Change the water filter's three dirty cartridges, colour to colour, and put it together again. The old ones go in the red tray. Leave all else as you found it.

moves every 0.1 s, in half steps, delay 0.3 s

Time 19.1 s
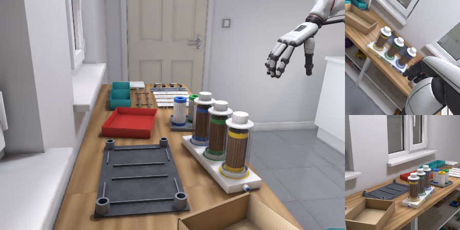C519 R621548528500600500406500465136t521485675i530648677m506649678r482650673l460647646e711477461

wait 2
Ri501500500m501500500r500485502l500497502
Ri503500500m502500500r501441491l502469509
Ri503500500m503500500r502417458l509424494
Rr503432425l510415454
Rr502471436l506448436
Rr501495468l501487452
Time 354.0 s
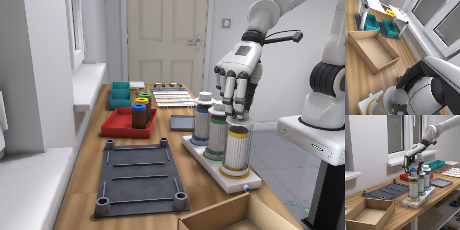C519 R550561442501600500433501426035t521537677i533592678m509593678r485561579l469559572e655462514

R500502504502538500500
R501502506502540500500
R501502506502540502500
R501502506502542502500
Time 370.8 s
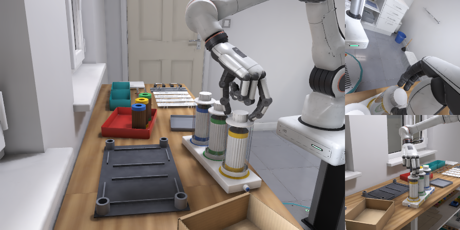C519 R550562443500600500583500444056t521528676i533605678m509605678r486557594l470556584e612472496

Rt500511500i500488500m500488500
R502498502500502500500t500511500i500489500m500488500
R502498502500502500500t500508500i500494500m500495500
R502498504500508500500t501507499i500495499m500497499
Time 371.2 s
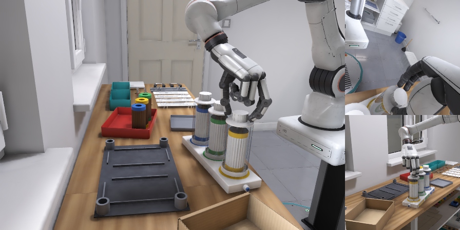C519 R550563443500600500583500444050t521530676i533601678m509602678r486557594l470556584e612472496

R502498504500528500500t502525492i498487495m499489495r500500496l500500497
R502500502500552502500t505542484i497478492m499481491l501500496
R502498502500574502500t506544483i497477492m499479491r500500496l501501496
R502498502498590502500t507547482i496475492m499478491r500500496l501501496
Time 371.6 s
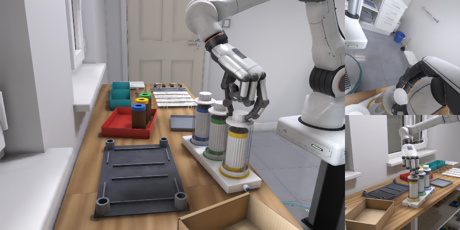C519 R550562443501600500581500441037t521536677i534594679m509595678r486557594l470556584e612472496

R502498502498598502500t507547481r500500496
R502498502498598502500r500501496l500501497
R502498502498588502500t506544483i497476492m499479492r500501496l500501497
R502500502500578504500t506542485i497477493m499480493r500501496l500501497
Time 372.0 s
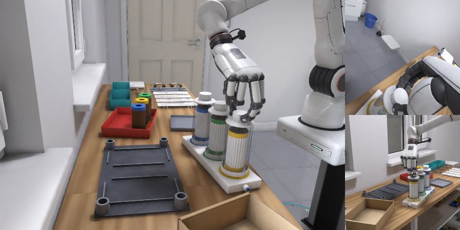C519 R550563443501600501542501409034t520538676i534593678m509593677r486557589l470556579e624466502

R502500500500570504500t506538487i497479494m499482494r500501496l500501497
R502500500500558504500t506536488i497481494m500484494l500501497
R502500502500552502500t505533489i497482495m500485494r499502498l500501498
R502502502500548502500t505530490i497484495m500487495
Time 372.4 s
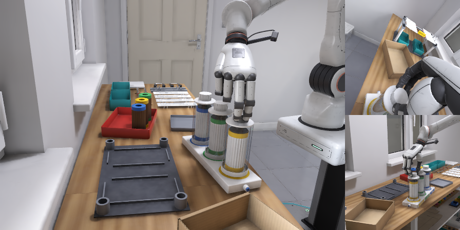C519 R550563443502600501477501403033t520538676i534593678m509593677r486558583l470558575e643462509

R502502502502546502500t504528492i497485496r499502499
R502502502502540502500t504530491i498484495r500502499
R502502502502538502500t505533489i498482494m499485494
R502502502502538502500t505535489
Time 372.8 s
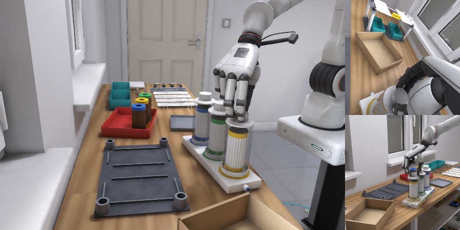C519 R550563443501600499440500420034t521538676i534593678m509593677r486559580l469559573e653462513

R502502502502538500500t506540486i496480494m499483493
R502502502502536500500t506543484i496478493m499481492
R502502502502538500500i496477493
R500502502502540500500
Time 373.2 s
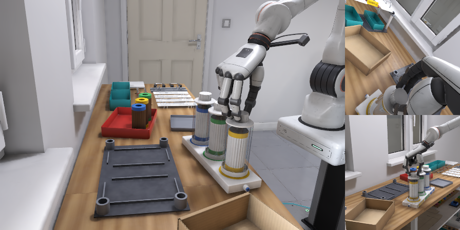C519 R550563443500600499419500441034t521538676i534593678m509593677r486561580l469559572e658462516

R500502502502540500500
R500502502502540500500t506541485i497478493m500482493
R500502502502542500500t505539486i497479493m500483493
R500500502502556500500t505537488i497480494m500484494
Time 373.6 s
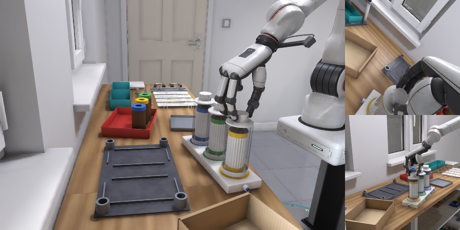C519 R551563442501600499406500466034t521538676i533593678m508592677r486561580l469559572e658462517

R500500502504570500500t505536488i497481494
R500500502504580500500t505535488m500485494
R500500502502588500500t504534489
R500500502502596500500i498482495
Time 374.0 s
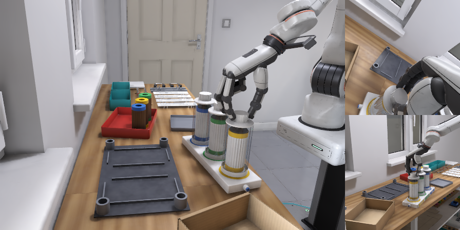C519 R551563442500600498400500501034t521538676i534593678m508593677r486561580l469559572e654462515

R500500502502598498500m499486495
R498500502502596498500
R498500502502596498500
R500500502502596498500t504533490i497483495
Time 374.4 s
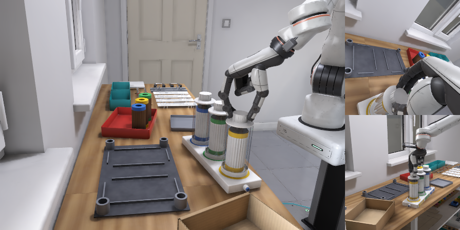C519 R551563443499600498421500562034t522537676i534593678m509593677r486561580l469559572e643463502

R500500502500596496500
R500500502500598496500t505531490m500487495
R500500502500596498500i497484495
R500498502500588498500t505532490
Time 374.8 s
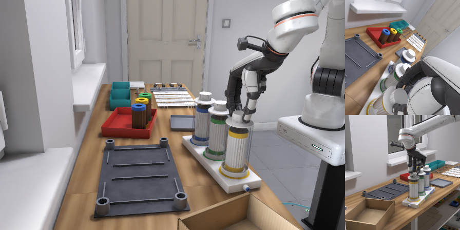C519 R551563442498600500482500598034t521537676i534593678m508593678r486561580l469559572e628469486

R500498502498574498500t505536488i497481494m500484494
R498498502498550498500t505539486i497479493m500483493
R500498502498520498500
Rm499483493
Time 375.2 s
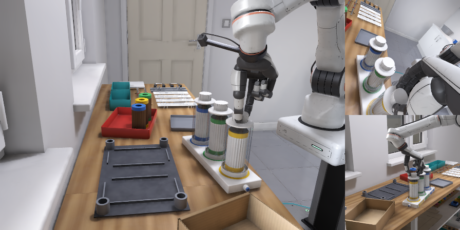C519 R551563442499600501550500587034t521537676i534593678m509593678r486561580l469559572e614477479

hold
Rt505536488i497480494m499484494
R500496502t502518495i499490497m500492497
R500494504t500499500i500499500m501500500
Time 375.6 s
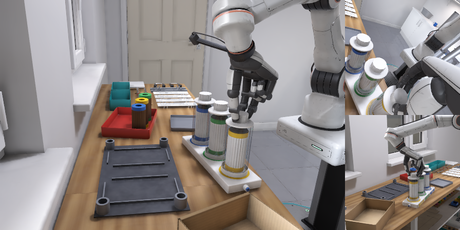C519 R551563442499600501568500574034t521538676i534593678m509593678r486561580l469559572e611479479

R500494504498498500500i500501500m500501500
Rt500499500i499502500m500501500
R500496502500498500500t500499500i499502500m500502500
R502498502500498500500t500497500i500503500m500503500
R502498502500480500500t501492500i500508500m500509500r500500504l500499502
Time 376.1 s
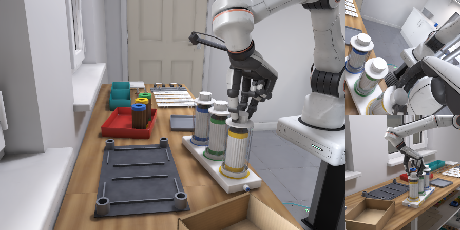C519 R551563443500600500567500574038t521535677i534595679m509595678r486561580l469559572e611478479

R502498504500454500500i500509500m500509500r500499506l501497508
R502498504500428500500r500495507l500498505
R502498502500408502500t500499500i500502499r500497507l501497505
R502498502500398502500r499501505l501498504
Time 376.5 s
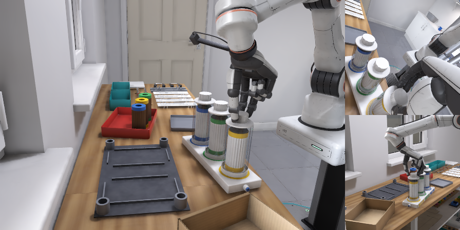C519 R550563443500600500558500581050t521530677i534601679m509602678r486561582l469558574e612478479

R502496504500396500500r500501505
R502496504500396500500r500500503l501500503
R502496502500394502500
R502498502498394502500r500499502l500501502
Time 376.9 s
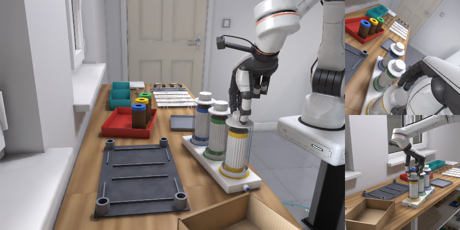C519 R551563443500600500493500600057t521527676i534605678m509606678r486559590l470555581e623471482

R502498504498396502500r500499501
R500498504498398502500
R502498504498400500500
R502496504498412500500
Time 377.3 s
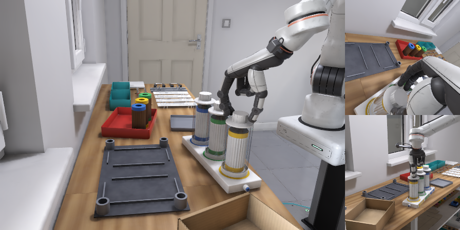C519 R551563442501600500424501565057t521527676i534605678m509606678r486557594l470555584e639464497

R500496504496430502500
R500498502496446502500
R500498502496452500500
R500498502498454500500
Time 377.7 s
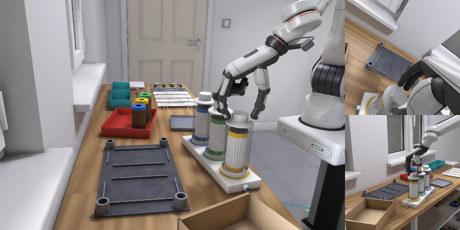C519 R551563443501600501400501501057t521528676i534605678m509606678r486557594l469555585e652462513

R500498502498458500500
R500498502496462500500
R500498502496464500500
R500498502498464500500
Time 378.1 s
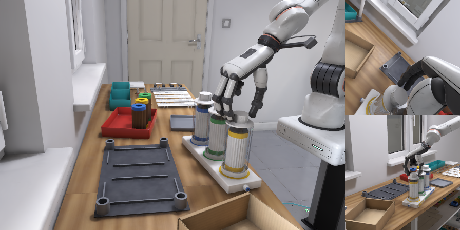C519 R551563443501600501406501465057t521528676i534605678m509606678r486557594l469555585e657462516

R500498502498464498500
R498498500498462498500
R498498500498460498500
R500498502498460498500
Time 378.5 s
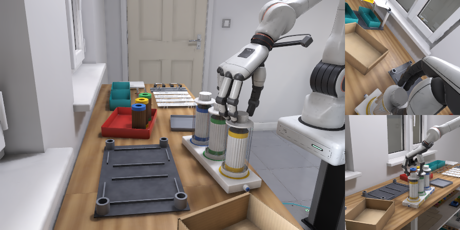C519 R551563443500600501420500440057t521528676i534605678m509606678r486557594l469555585e658462516

R500498502498460498500
R500498500498460498500
R500500500498452498500
R500498502498442498500
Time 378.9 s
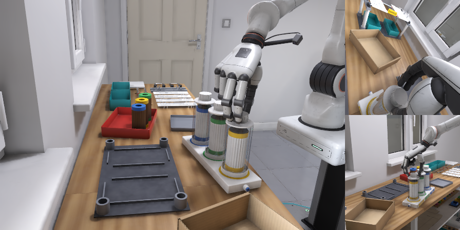C519 R551562443500600501441501419057t521528676i534605678m509606678r486557594l469555585e654462513

R500498502498434498500
R500500500500424498500
R500500500500414498500
R498500502500406496500
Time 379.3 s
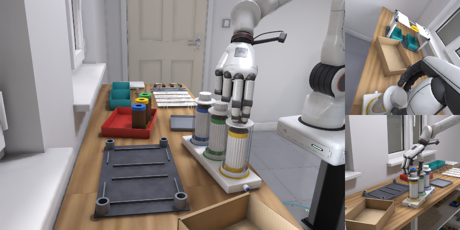C519 R550562443499600500477500403057t521528676i534605678m509606678r486557594l469555585e646462510

R500500504500400496500
R500500502502404496500
R500500500504418496500
R500500500504442496500
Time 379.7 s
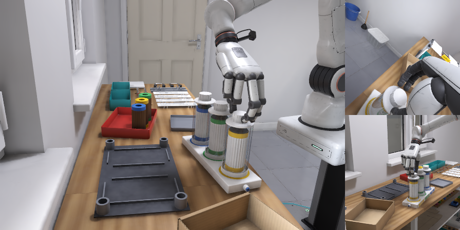C519 R550562443498600500542500409057t521528676i534605678m509606678r486557594l469555585e628465504

R502500502
R502500504502494498500
hold
hold
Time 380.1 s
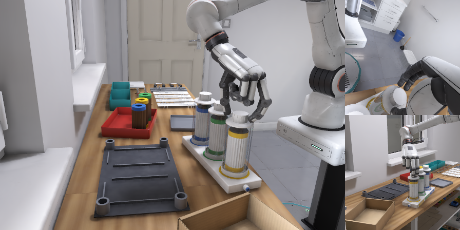C519 R550562442499600499583500444057t521528676i534605678m509606678r486557594l469555585e613472496

R502500502t500505500i500496500m500494499
R502502502502502500500t500510500i500491500m500489499
Rt500511500i500489500m500488500
R502500502500502500500t500510500i500489500m500489500
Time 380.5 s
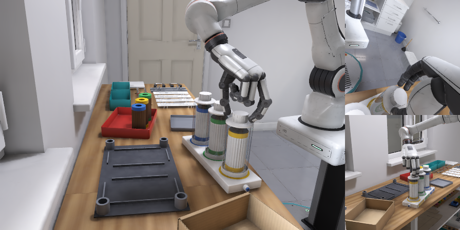C519 R550563443500600500583500444056t521528676i534605678m509605678r486557594l469555585e612472496

Rt500498500i500489500m500501500
R502500502500506500500t501516496i499495498m499493497r500500498l501500498
R500500502500528500500t503535488i497487495m499485493r500500496l501501496
R500500504500552500500t505549481i496481493m499479491r500500496
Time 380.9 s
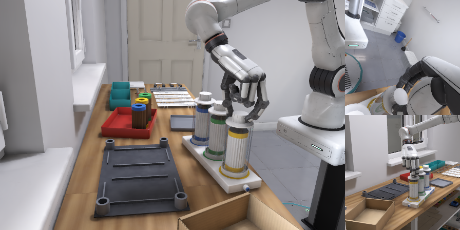C519 R550563443500600501582500443037t521536677i534594678m509594679r486557594l469555585e612472496

R502498502498572502500t505542484i497481494m499481492r500500496l501501496
R502498502498586502500t506545482i497479493m499479491r500500496l501501497
R502498502500592502500r500500496l501501497
R502500500500594502500r500501496l500501497
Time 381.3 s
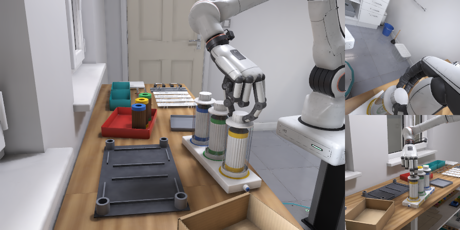C519 R550563443501600501564500423034t521539676i533594678m508593677r486557590l470556581e616470498

R504500500498588504500r500501496l500501497
R504500500498580504500
R502500500500570504500m500480492r499501496l500501497
R502500500500560504500
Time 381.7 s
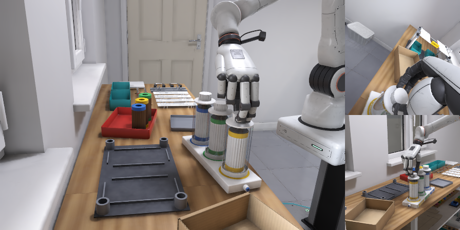C519 R550563443502600501500501400034t521539676i533594677m508593677r486558585l470558576e633464506

R502500500500552504500
R502502500502548502500r500502499l500501499
R502502500502544502500
R502502500502538502500
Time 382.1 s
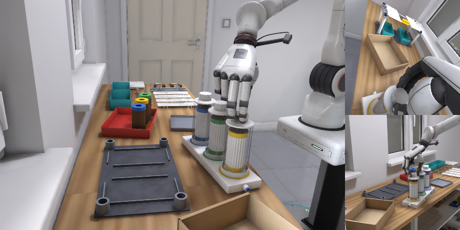C519 R550563443502600500456500410034t521539676i533594677m508593677r486558581l469559573e649462511

R500502502502536502500i497478493r499502499
R500502502502536500500
R500504502502536500500
R500504502502536502500
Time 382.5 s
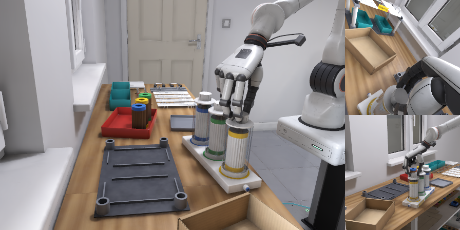C519 R551563443501600499427500432034t521539676i533594677m508593677r486560580l469560572e656462514

R500504502502536502500
R500504502502536500500
R500504502504536500500
R500506502504536500500
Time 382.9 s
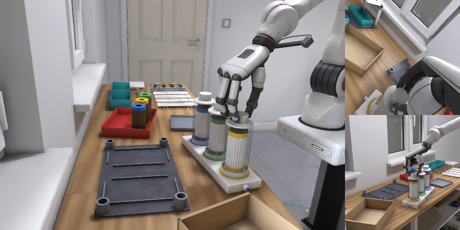C519 R551563443501600498413500451034t521539676i534594677m508593677r485561579l469560572e658462516

R500506502502542500500
R498506502502554500500
R498506502504562500500
R498508502504572500500
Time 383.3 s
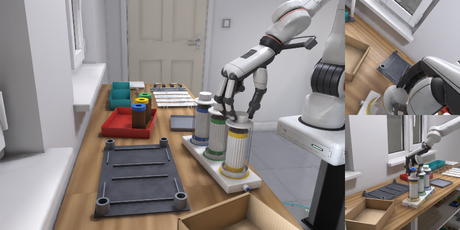C519 R551563442500600498402500480034t521539676i534594677m508593677r485561579l469560572e657462517

R498508504502584500500
R498510504504592500500
R498510502504596498500
R498512502504594498500
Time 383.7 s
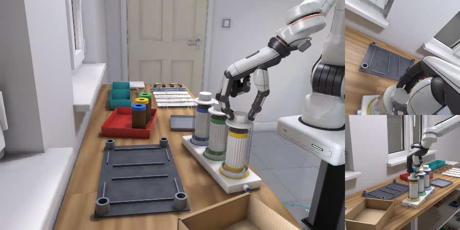C519 R551563442500600498404500530034t521539676i534594677m508593677r485561579l469560572e651462511

R500512504502594498500
R500512504502594498500
R500514504502596496500
R500512504502594496500
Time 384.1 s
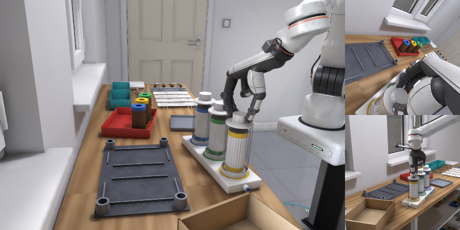C519 R551564442498600498446500584034t521539676i534594677m508593677r485561579l469560572e638464496

R500512504502594496500
R500512504500586498500
R502512504500576498500
R502512502500560496500
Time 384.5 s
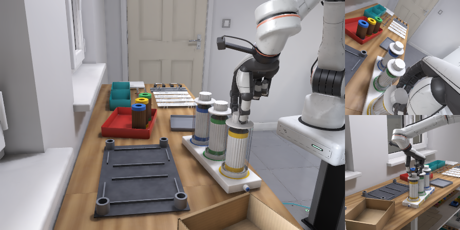C519 R551564442498600500514500599034t521539676i534594677m508593677r485561579l469560572e623471482

R504512502500546496500i497480493m500478491
R504512502500528498500
hold
R504510502498504498500
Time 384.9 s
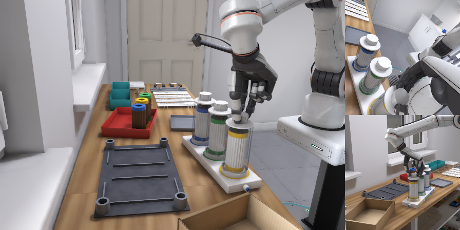C519 R550564443499600501561500580033t516539675i534593677m509594677r485561579l469560572e613478478

hold
hold
R504512500500508498500
R504512500500516498500
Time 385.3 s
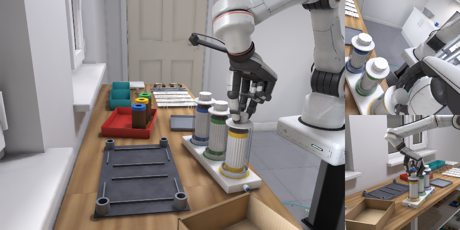C519 R550564443499600500567500574033t515539675i535592677m510595677r485561579l469560572e611479479

R504512500500522498500
R506512499500524500500
R506512499500522500500t513544483i496482494
R506512497500518498500
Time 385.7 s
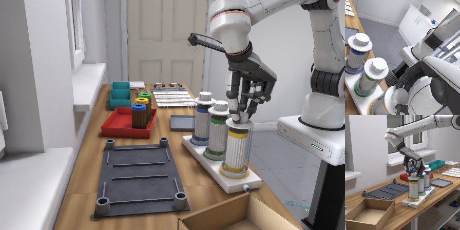C519 R550564443499600501572500570033t513539675i535592677m510595677r485561579l469560572e610479479

hold
R508510497498508498500
hold
hold
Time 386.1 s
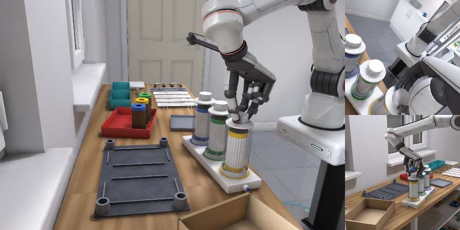C519 R550564443499600501579500561032t509540674i535590676m511596677r485561579l469560572e608480479

Rt516541486i496484495m497478492
R504506498500502500500t508521495i498492498m498489497
R502500502t501500500i500501500m500499500
R502500502500502502500t500499500m501500500
R502500500t501499500i500502500m501501500
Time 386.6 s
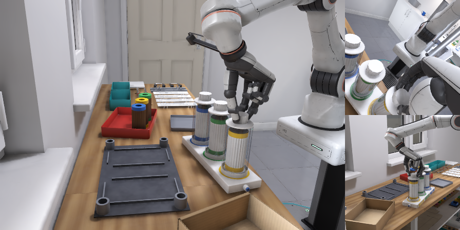C519 R550564443499600501580500560031t508540674i535590676m510596677r485561579l469560572e608480480

Rt501499500i500502500m500502500
R502496502t501498500i500503500m500503500
R502478502500502498500t506489501i499511501m499509500r500499502l500500503
R500458502498498498500t509485501i499518501m499514500r500497509l501497507
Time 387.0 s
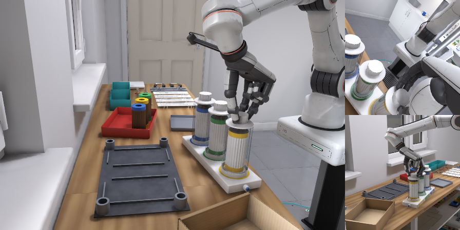C519 R550564443498600502580500560036t508538675i535592677m511598677r485561579l469560572e608480480

R500448502498482498500t509483502i499520501m499517501r500498506l502495507
R502444504500462500500t506484501i500518500m499517500r501496506l501497506
R506448503500446500500t504484500i500517500m499517500r501497505l500500504
R512452505500438500500t502488500i500511500m500511500l500501504
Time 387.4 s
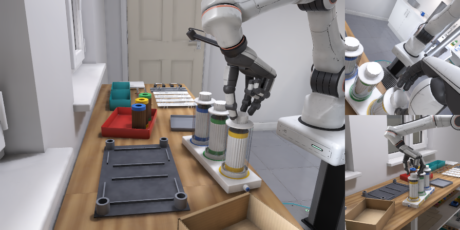C519 R550560443499600501580500560057t514528675i534604678m510608677r485559583l469559576e609479480

R525460510502436500500t502493500m500504500r500500503
R539468515502436500500m500499500l501499502
R550474520502436500500r499501502
R556476523502436502500
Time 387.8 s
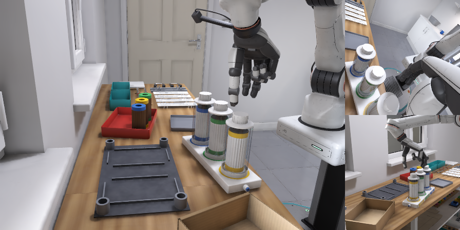C519 R551549444499600499553501585099t520508676i534627678m509629678r486555591l469556583e616475481

R558476523500436502500
R556478523500438500500r500501501
R554478523502442500500
R548480520502446500500
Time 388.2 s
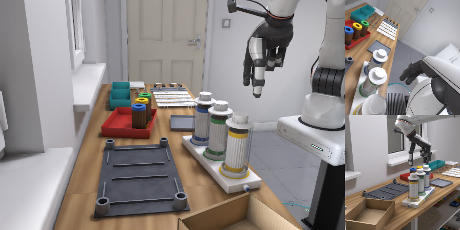C519 R560543447499600500507500600101t521505676i534628678m509628678r486556593l470555585e632466491

R540484517502456500500
R529488513500468498500
R515494507500484498500
R504498504500496500500
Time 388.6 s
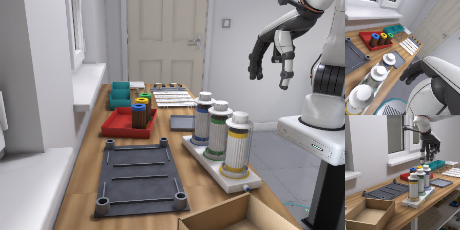C519 R571539451499600499467500595101t521505676i534628678m509628678r486557594l470555585e648462507

hold
hold
hold
hold
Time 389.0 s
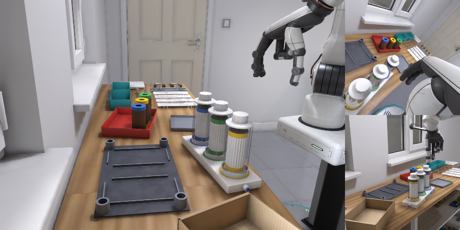C519 R576537453499600499449500586101t522505676i534628678m509628678r486557594l470555585e653462514

hold
hold
hold
hold
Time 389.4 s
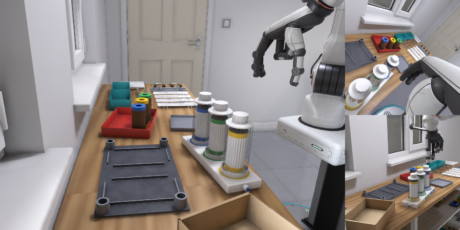C519 R576537453499600500449500586101t522505676i534628678m509628678r486557594l470555585e653462514

hold
hold
hold
hold
